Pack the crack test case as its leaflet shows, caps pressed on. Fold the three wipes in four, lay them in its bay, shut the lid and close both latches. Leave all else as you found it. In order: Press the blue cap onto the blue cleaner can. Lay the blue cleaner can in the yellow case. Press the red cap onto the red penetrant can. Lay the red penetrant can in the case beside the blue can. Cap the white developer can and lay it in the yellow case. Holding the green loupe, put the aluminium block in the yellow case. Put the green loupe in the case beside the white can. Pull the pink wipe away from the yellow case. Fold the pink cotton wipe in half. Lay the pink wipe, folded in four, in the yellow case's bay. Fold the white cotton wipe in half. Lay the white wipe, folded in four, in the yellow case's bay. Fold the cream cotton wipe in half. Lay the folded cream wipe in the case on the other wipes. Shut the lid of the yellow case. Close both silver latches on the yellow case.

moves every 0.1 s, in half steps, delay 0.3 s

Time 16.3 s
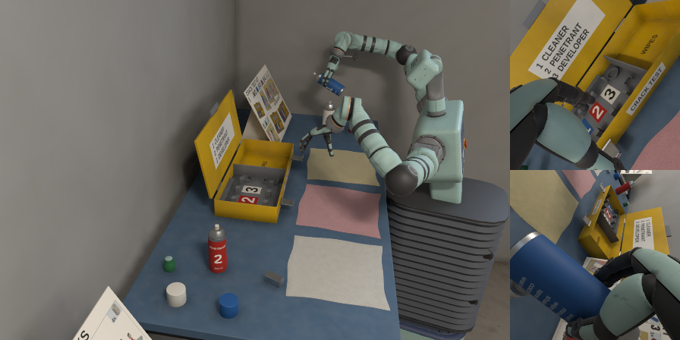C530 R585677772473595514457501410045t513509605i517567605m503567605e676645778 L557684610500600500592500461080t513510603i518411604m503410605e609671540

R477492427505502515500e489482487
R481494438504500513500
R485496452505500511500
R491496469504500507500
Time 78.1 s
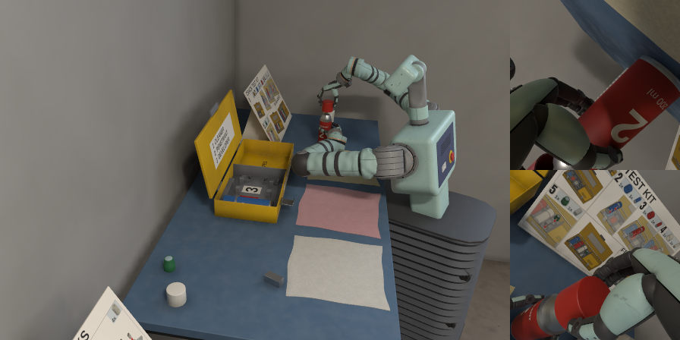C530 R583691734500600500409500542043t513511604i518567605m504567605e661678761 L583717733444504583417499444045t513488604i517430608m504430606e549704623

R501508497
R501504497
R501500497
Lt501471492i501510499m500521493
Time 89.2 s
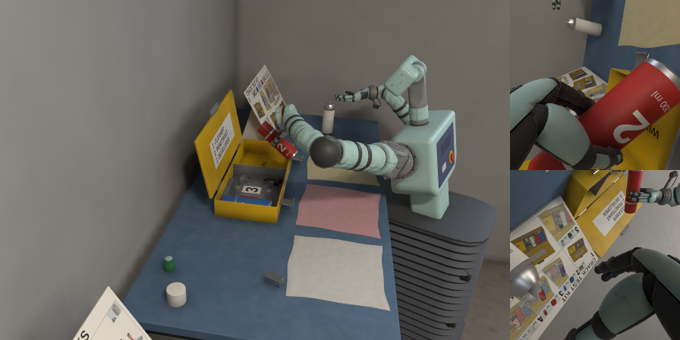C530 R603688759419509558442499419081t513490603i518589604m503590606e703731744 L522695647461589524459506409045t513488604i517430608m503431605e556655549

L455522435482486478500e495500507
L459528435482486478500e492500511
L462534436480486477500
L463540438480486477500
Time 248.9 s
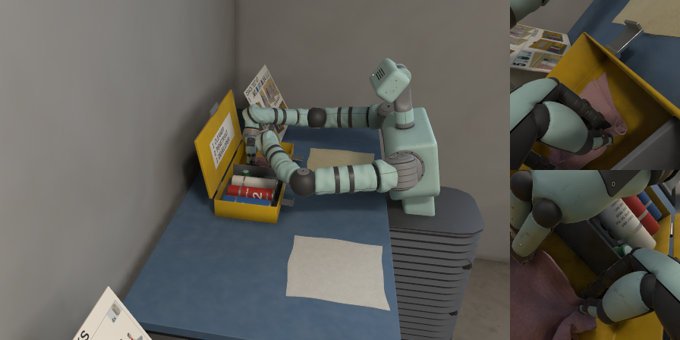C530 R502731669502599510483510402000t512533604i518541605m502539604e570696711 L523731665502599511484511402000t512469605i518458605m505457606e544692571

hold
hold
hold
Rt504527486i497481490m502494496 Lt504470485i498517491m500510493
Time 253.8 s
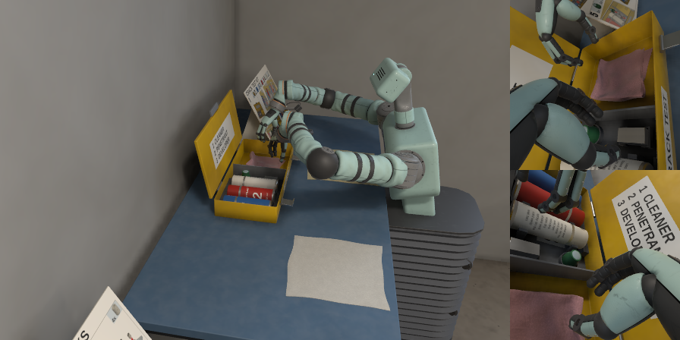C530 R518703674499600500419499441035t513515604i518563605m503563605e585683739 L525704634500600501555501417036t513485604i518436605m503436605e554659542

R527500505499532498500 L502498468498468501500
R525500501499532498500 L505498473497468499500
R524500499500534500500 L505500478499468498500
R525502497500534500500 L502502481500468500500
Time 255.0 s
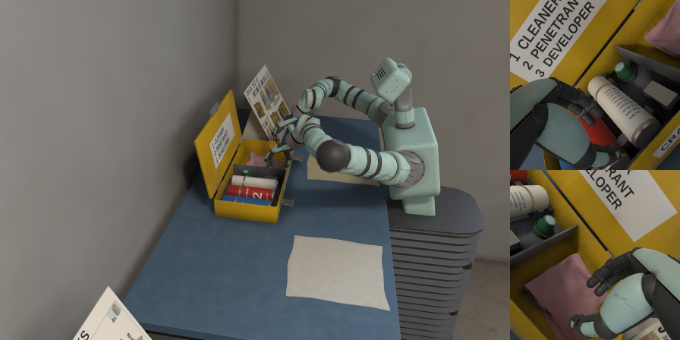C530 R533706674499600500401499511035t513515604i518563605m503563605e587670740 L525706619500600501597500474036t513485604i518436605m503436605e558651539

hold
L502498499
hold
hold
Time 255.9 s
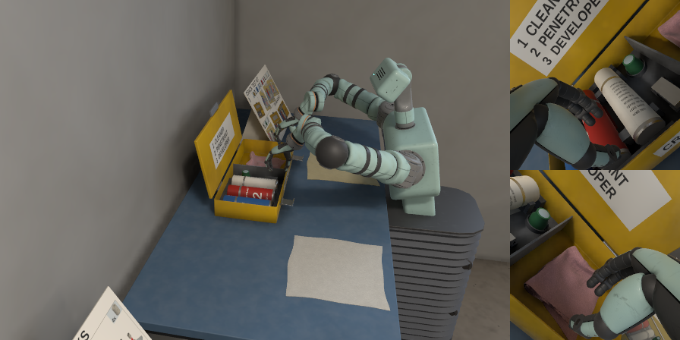C530 R534707673499600500402499518035t513515604i518563605m503563605e587668738 L525707619500600499598500482036t513485604i518436605m503436605e558650540

B484532500
B481538500
B478544500
B476549500
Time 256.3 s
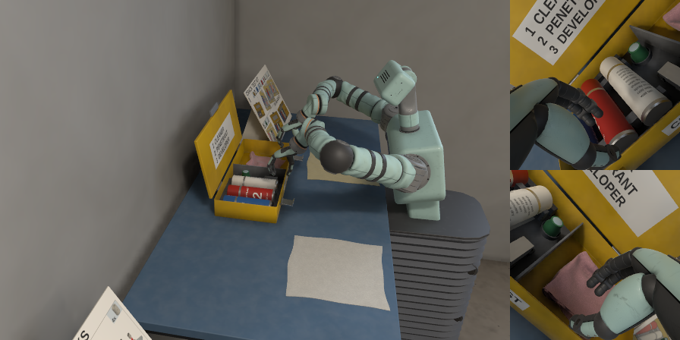C530 R538707662499600500402499518035t513515604i518563605m503563605e590668726 L529707607500600500598500482036t513485604i518436605m503436605e562650528

B474553500
B472556500
B470559500
B469561500
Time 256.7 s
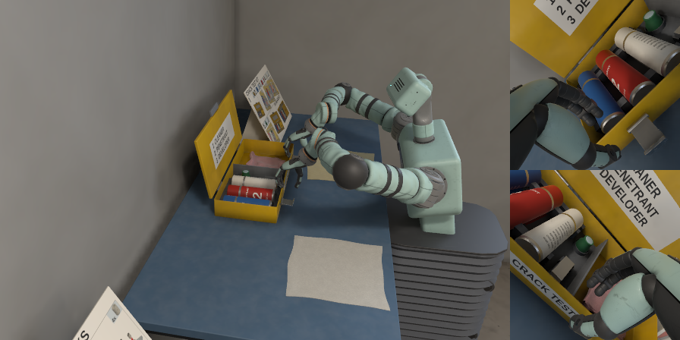C530 R544707639499600500402499518035t513515604i518563605m503563605e596668704 L535707584500600500598500482036t513485604i518436605m503436605e568650506

B469562500
B469563500
B470562500
B470559501
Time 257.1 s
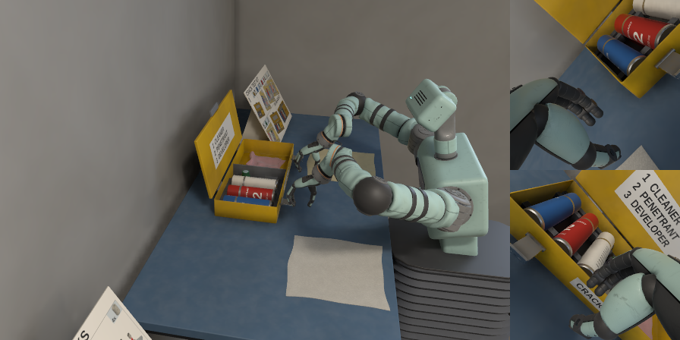C530 R553707610499600500402499518035t513515604i518563605m503563605e605668675 L544707555500600500598500482036t513485604i518436605m503436605e576650477

B471557501
B473554500
B476549500
B478544500
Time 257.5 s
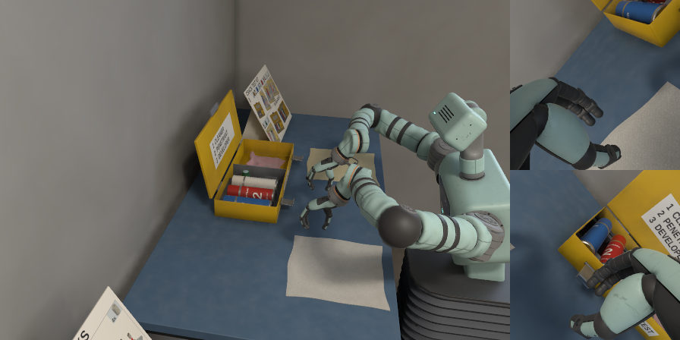C530 R561707581499600500402499518035t513515604i518563605m503563605e613668646 L552707526500600500598500482036t513485604i518436605m503436605e584650449

B481538500
B484532500
L503496505500500500500 B487526500
B491519500
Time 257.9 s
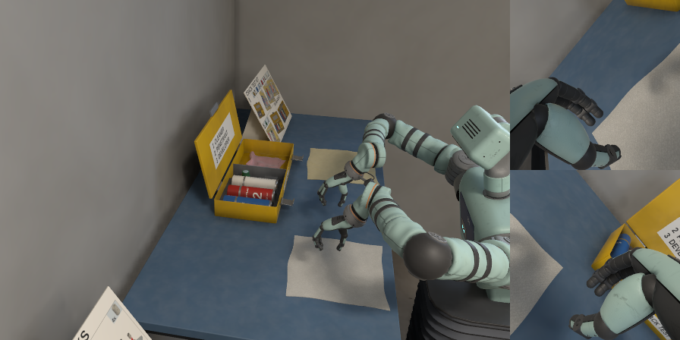C530 R567707559499600501402499518035t513515604i518563605m503563605e619668625 L558707505500600500598500482036t513485604i518436605m503436605e590650427

B495511500
hold
hold
hold
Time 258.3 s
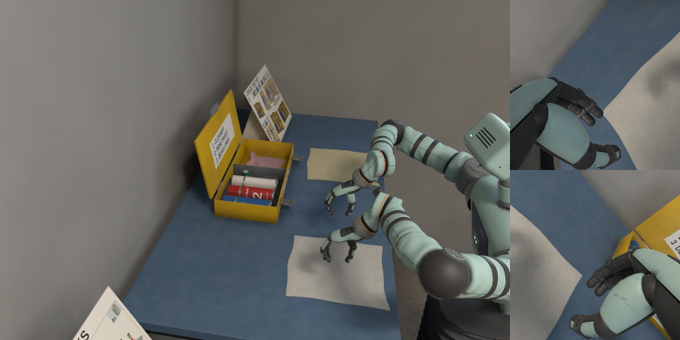C530 R570707550499600501402499518035t513515604i518563605m503563605e622668616 L561707495500600500598500482036t513485604i518436605m503436605e593650418

hold
hold
hold
hold
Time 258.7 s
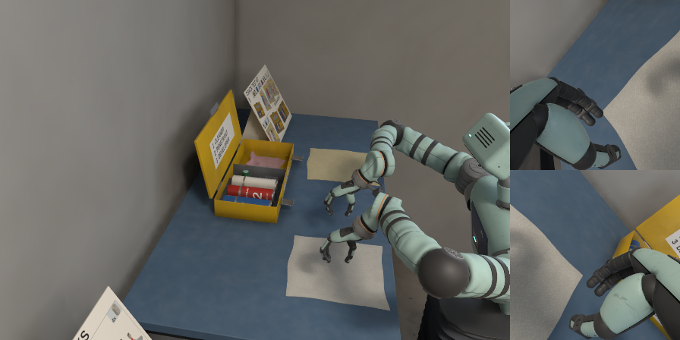C530 R569707551499600500402499518035t513515604i518563605m503563605e622668615 L560707496500600500598500482036t513485604i518436605m503436605e593650418

hold
R503504501 L503504501
R504512500 L504512498
R504526500 L505526497
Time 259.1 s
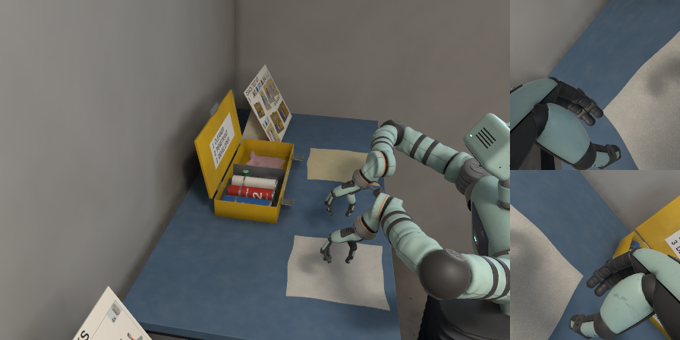C530 R570707550499600500402499518035t513515604i518563605m503563605e622668615 L561707496500600500598500482036t513485604i518436605m503436605e593650418

R506538499 L505538497
R507550501 L505550497
R508560503 L506560495
R507558501499500498500 L506558495
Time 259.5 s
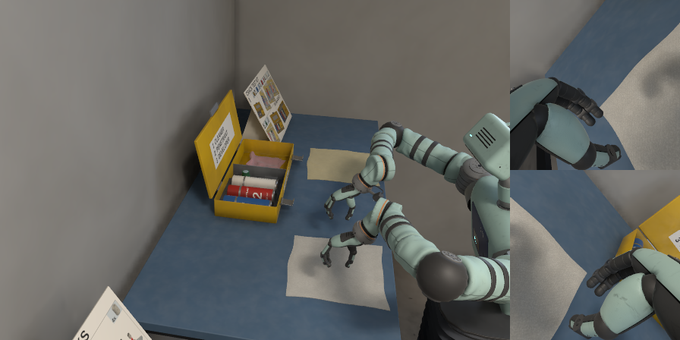C530 R570713550499600500402499518035t513515604i518563605m503563605e621671616 L561713496500600500598500482036t513485604i518436605m503436605e592653418

R506552499 L507552496
R504544500 L505546497
R504538500 L504538498
R504530500 L504530498
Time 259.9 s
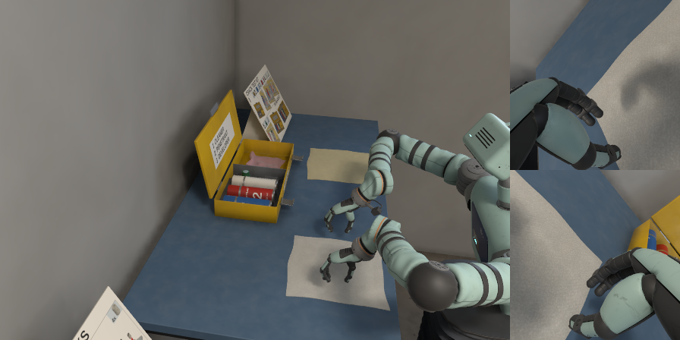C530 R571726551500600500402500518035t513515604i518563605m503563605e621679617 L562726495500600500598500482036t513485604i518436605m503436605e589660419

R503522501 L502522499
R502512499 L502512499
R502506499 L502506499
hold
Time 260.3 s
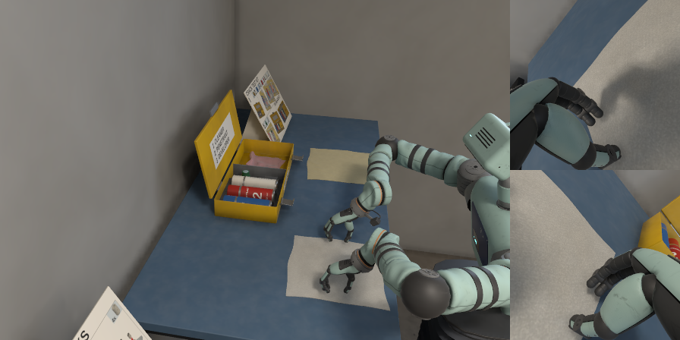C530 R571734551500600500402500518035t513515604i518563605m503563605e621684617 L562733494500600500598500482036t513485604i518436605m503436605e587665419

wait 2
L503498501
R502498499 L503500501
R502500499 L502502499
L502502499
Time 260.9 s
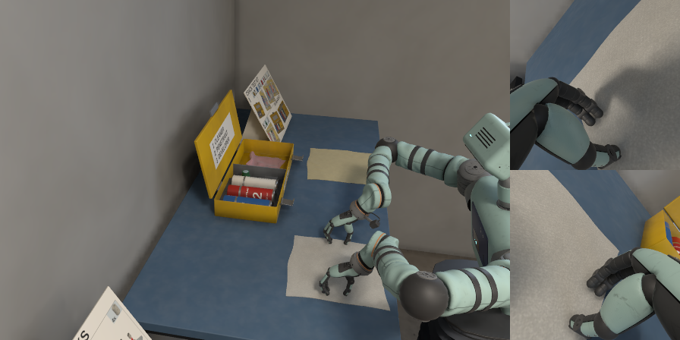C530 R571735551500600500402500518035t513515604i518563605m503563605e621685617 L562735494500600500598500482036t513485604i518436605m503436605e587665419

R503500501 L502502499
L502504499
R502498499
hold
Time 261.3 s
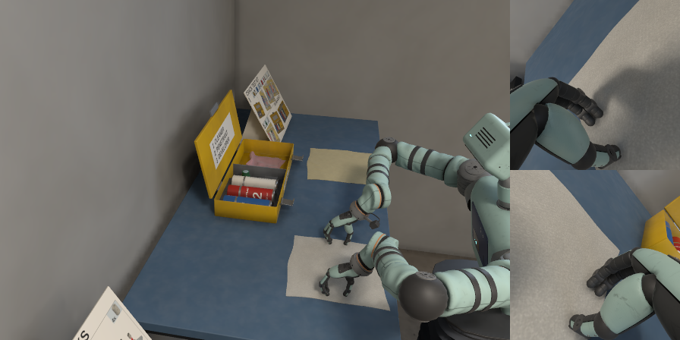C530 R571735551500600500402500518035t513515604i518563605m503563605e621686617 L562735494500600500598500482036t513485604i518436605m503437605e587666419

R500500500
hold
R502500499t500505500i500495500m500496500 Lt500495500i500505500m500504500
hold
Ri500495500m500496500 Lt500495500m500504500
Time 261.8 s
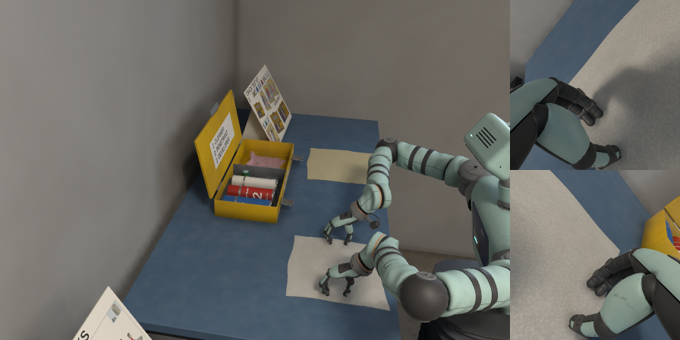C530 R572735551500600500402500518035t513515604i518563605m503563605e621686617 L562735495500600500598500482036t513485604i518436605m503437605e587666419

Rt500504500i500495500m500496500 L504502498t500495500i500505500m500504500
Rt500504500i500495500m500496500 Li500505500m500504500
Ri500495500m500496500 Lt500496500i500505500m500504500
Rt500504500i500495500m500496500 L502504499t500496500i500505500m500504500
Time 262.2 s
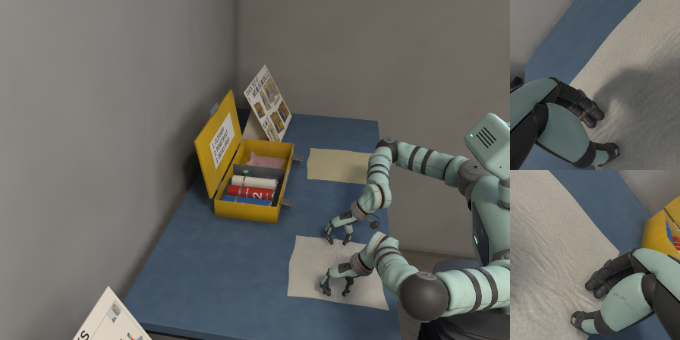C530 R572735551500600500402500518026t513520604i518558605m503559605e621686617 L562735494500600500598500482028t513481604i518441605m503441605e587666419

Rt500504500i500495500m500496500 Lt500496500i500505500m500504500
Rt500504500i500495500m500496500 Lt500496500i500505500m500504500
Rt500504500i500495500m500496501 Lt500495500i500505500m500504500
Rt500504500i500495500m500496501 Li500506500m500504500
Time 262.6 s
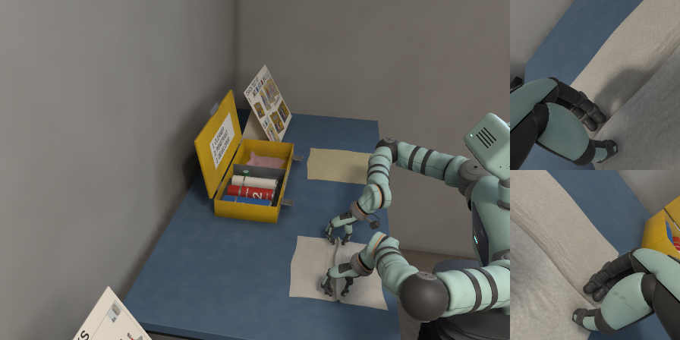C530 R572735551500600500402500518017t513524604i518553605m503554605e621686617 L562735494500600500598500482019t512478604i518446605m503446605e587666419

Rt500504500i500494500m500496500 L502502499t500495500i500506500m500504500
Rt500504500i500494500m500495500 Lt500495500i500506500m500504501
Rt499505500i500494499m500495500 L502504499t500495500i500506500m500504501
Rt499505500i500494498m500495500 Lt500495500i500506499m500505500
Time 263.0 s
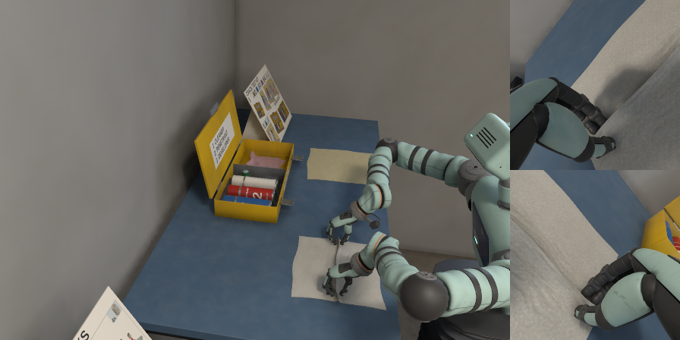C530 R571735551500600500402500518007t513528604i518547606m503548605e621686617 L562735495500600500598500482009t512474605i518452606m503451605e587666419

R502498499t500506500i500494498m500495500 Lt500494500i500506499m500505500
R502500499t500507500m500494500 Lt500493500m500505500
Rt500502499m500494500 Lt500498499i500505498m500506499
Rt500511496i498495498m500496498 L502504499t501494499m500501500
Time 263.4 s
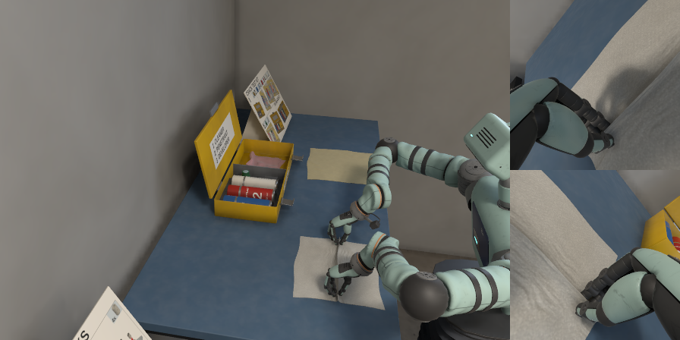C530 R572735551500600500402500518000t513530605i518543605m503543606e621686617 L562735495500600500598500482002t512471605i518457606m503456606e587666419

Rt502524490i497486494m501493495 Lt502482493i498511495m500505497
Rt504536482i497480489m501490493 Lt503470487i497517491m501508495
Rt505537481i497478488m501489493 L502502499t505463480i497522487m501511493
L501502497t506464481m501510494
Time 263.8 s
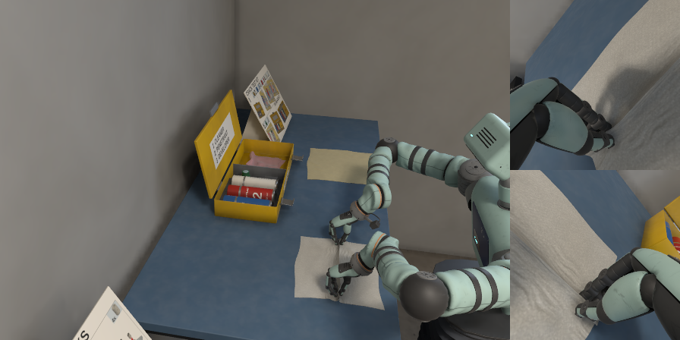C530 R572735551500600500402500518000t513530605i518542605m503541605e621686617 L562735495500600500598500482000t512471606i518459605m503459605e587666420

hold
R501500502 L502502499
hold
hold
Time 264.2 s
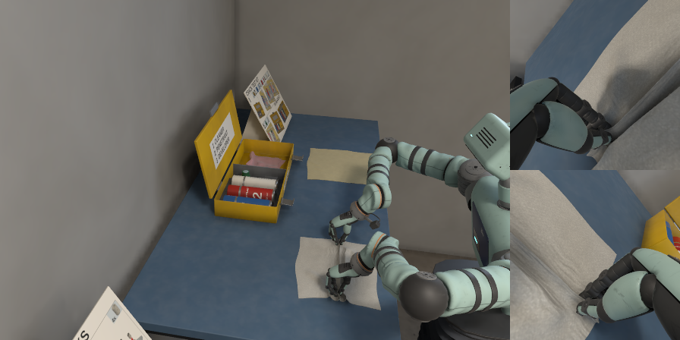C530 R572735551500600500402500518000t513532605i518542605m504541605e621686617 L562735495500600500598500482000t512468605i518459605m504459605e587666419

hold
R503496501 L502500499
R503490501 L502494499
R500482500 L502484499
R502472499 L502474499
R506462499 L504462498
R506456499 L506454499
R507452501 L506452499
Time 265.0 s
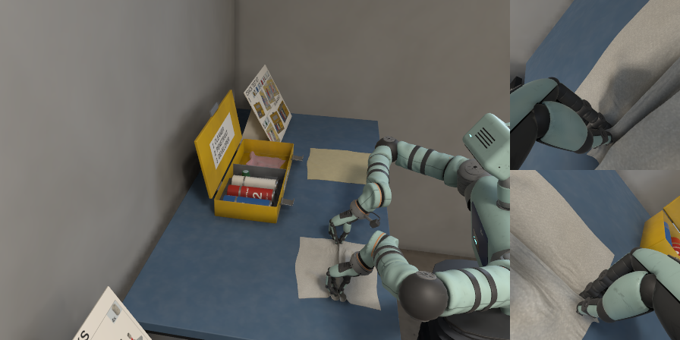C530 R571733551500600500402500518000t513532605i518542605m504541605e621683617 L562733495500600500598500482000t512468605i518459605m504459605e587664419

R509450500 L506450499
R510448497 L508448498
R511448499 L510448497
R513448498 L510446497
